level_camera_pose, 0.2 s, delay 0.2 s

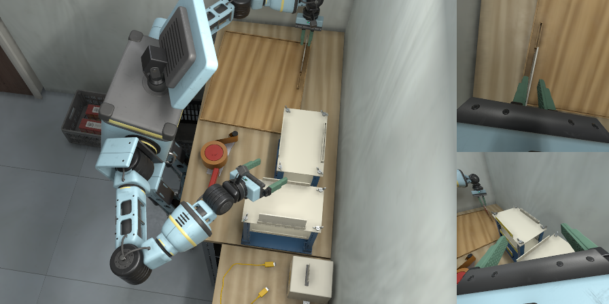R 101 1384 650, 76 31 57, 65 -31 -70, 110. L 301 1659 1399, -7 94 -33, -97 1 22, 20. Base. Camera 1778, -2 89 46, 100 2 0
R525846412576531557565469430110 L575915600493594467403501522020 B500500500

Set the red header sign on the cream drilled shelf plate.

R516855412565526571573451452110
